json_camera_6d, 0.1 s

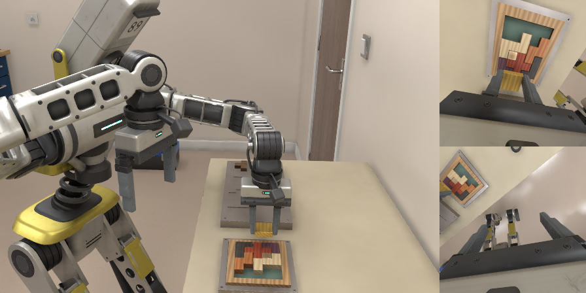R -122 75 741, 0 93 37, -46 33 -83, 110. L 103 190 980, 0 92 38, -100 -3 6, 40. Base. Camera 620, 0 -93 -37
{"right": {"position": [-0.122, 0.075, 0.741], "rotation": [0.890, 0.171, -0.423, -0.456, 0.333, -0.825], "gripper": 0.110}, "left": {"position": [0.103, 0.190, 0.980], "rotation": [-0.071, 0.381, -0.922, -0.997, -0.028, 0.065], "gripper": 0.040}, "base": [0.000, 0.000, 0.000]}

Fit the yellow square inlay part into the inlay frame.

{"right": {"position": [-0.122, 0.075, 0.741], "rotation": [0.890, 0.171, -0.423, -0.456, 0.334, -0.825], "gripper": 0.110}, "left": {"position": [0.109, 0.210, 0.933], "rotation": [-0.072, 0.374, -0.924, -0.997, -0.022, 0.069], "gripper": 0.032}, "base": [0.000, 0.000, 0.000]}
